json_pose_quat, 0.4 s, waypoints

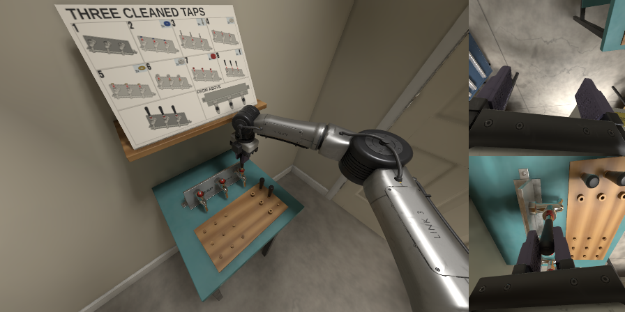R 649 -202 990, 6 1 -100, -89 -44 -6, 21. L 356 353 1174, 0 0 -100, 0 -100 0, 94. Base. Head -19 44. Camera 238 -27 1424, 68 -23 -69, -32 -95 0
{"right": {"position": [0.649, -0.202, 0.990], "rotation": [0.022, -0.849, 0.527, -0.022], "gripper": 0.021}, "left": {"position": [0.356, 0.353, 1.174], "rotation": [0.000, 1.000, 0.001, 0.000], "gripper": 0.094}, "base": [0.000, 0.000, 0.000], "head": [-0.329, 0.767]}

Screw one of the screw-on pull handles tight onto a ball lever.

{"right": {"position": [0.649, -0.200, 0.990], "rotation": [0.037, -0.533, 0.846, -0.007], "gripper": 0.000}, "left": {"position": [0.356, 0.353, 1.175]}}
